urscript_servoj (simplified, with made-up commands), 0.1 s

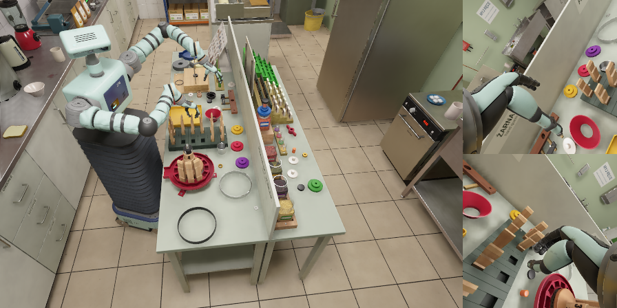R joints 83 10 -72 92 75 -107 117, 426 143 225, 0 -1 -100, 97 23 0, 22, tips 13 22 105, 18 57 105, 3 57 105. L joints 89 94 -81 113 97 -67 65, 492 346 343, 0 0 -100, -100 0 0, 81, tips 13 10 103, 18 -89 104, 3 -90 105. Torso joints 323. Base. Camera 937 -976 1221, -16 65 -74, 97 24 0
right: servoj([1.4448, 0.1669, -1.2522, 1.6055, 1.3130, -1.8745, 2.0460])
right: rq_move(185)
right: set_thumb([0.013, 0.022, 0.105])
right: set_index([0.018, 0.057, 0.105])
right: set_middle([0.003, 0.057, 0.105])
left: servoj([1.5454, 1.6321, -1.4058, 1.9716, 1.6928, -1.1659, 1.1278])
left: rq_move(0)
left: set_thumb([0.013, 0.010, 0.103])
left: set_index([0.018, -0.089, 0.104])
left: set_middle([0.003, -0.090, 0.105])
set_torso([0.323])
set_base([0.000, 0.000, 0.0000])

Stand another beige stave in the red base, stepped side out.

right: servoj([1.4465, 0.0574, -1.2683, 1.5264, 1.2562, -1.8063, 1.9776])
right: rq_move(184)
right: set_thumb([0.013, 0.023, 0.105])
set_base([0.000, 0.000, -0.0001])
